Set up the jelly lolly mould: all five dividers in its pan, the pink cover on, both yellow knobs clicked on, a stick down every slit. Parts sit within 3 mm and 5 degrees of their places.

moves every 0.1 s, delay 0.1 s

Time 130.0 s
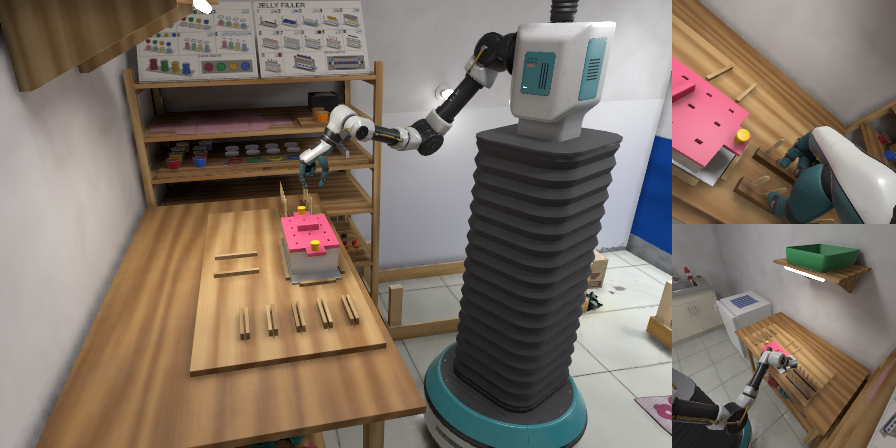C524 R481616597499600500402499481020t515522624i515572625m506544574r490541566l479539560e576588635

hold
hold
R500499499498500500500t500501500i500498500
R500500499496500499500t500504500i500496500
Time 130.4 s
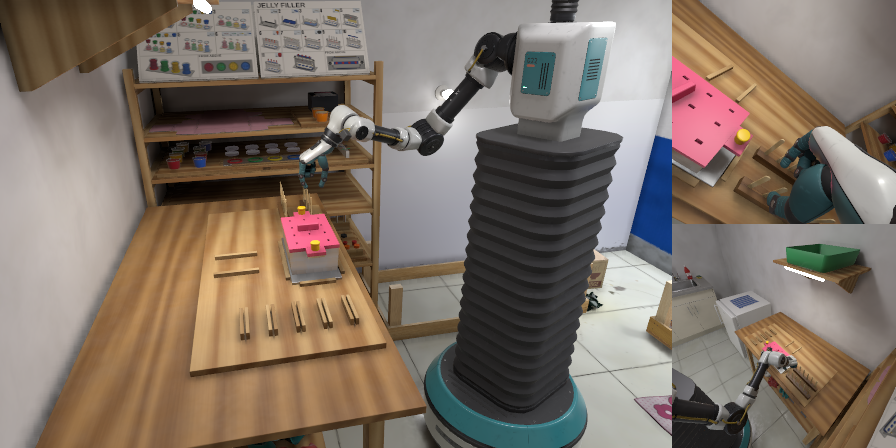C524 R481616597500600500402500480020t515522624i515572625m506544574r490541566l479539560e576588635

R498502500494500498500
R497503500492500498500i500496500
R497504500492500498500t500503500i500496500
R498505499493500499500i500496500
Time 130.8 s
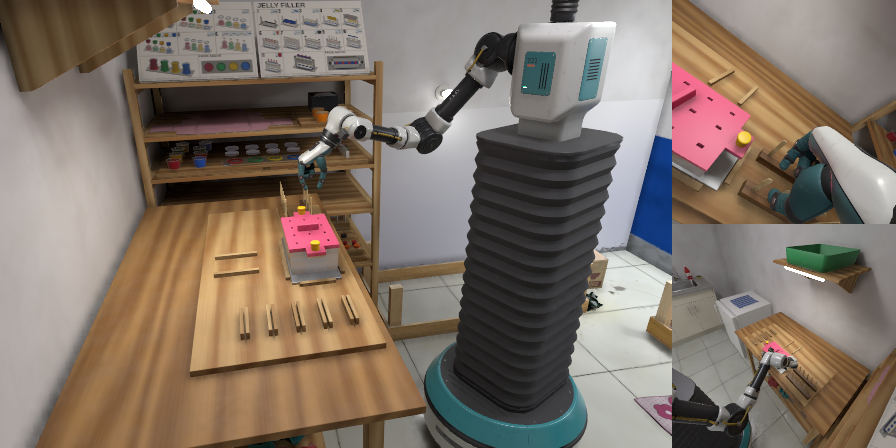C524 R480617597501600494402500480015t515526624i515569625m506544574r490541566l479539560e575587637

R499507498t500503500i500496500
R500509498t500499500i500499500
Rt500506499i501493498m500500499r500500499l500500499
R501501499t500502500i500499500m500500501r500500501l500499500
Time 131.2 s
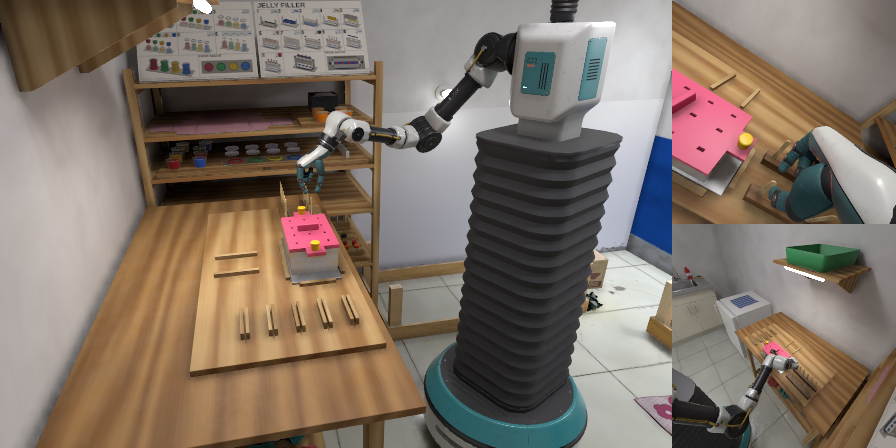C524 R479620596503599487402500480010t516528624i516564625m506544574r490541566l479539560e575587638

Rt500506499i500494499m500500499r500500499l500500499
Rt501511497i502489497m500500497r500500497l500500498
Rt500501500i500498500m500500501r499500500l500501500
R501502500t499500502i499500502m500500502r500500502l500500501
